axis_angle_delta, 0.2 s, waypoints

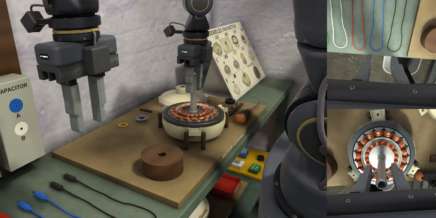R 436 -121 162, 4 0 -100, 1 -100 0, 36. L 394 298 229, 0 0 -100, 0 -100 0, 34. Base. Camera 60 577 405, 53 -77 -37, -83 -56 -3

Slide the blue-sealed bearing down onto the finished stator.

right position: 0.0 0.0 2.7; rotation: 0.11 -0.99 0.03 0.2; gripper: 5.8
left position: 0.0 0.0 0.0
